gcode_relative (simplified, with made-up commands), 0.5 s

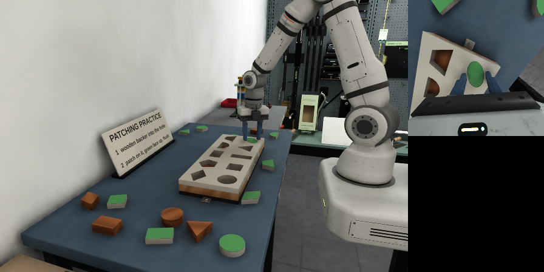R 414 -200 62, 0 0 -100, -90 -44 0, 44. Base. Camera 294 863 420, 27 -91 -32, -96 -28 -1

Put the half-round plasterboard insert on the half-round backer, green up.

G91 G1 X-27.8 Y-77.5 Z22.4 A0.0 B-0.1 C-12.0 S53.4
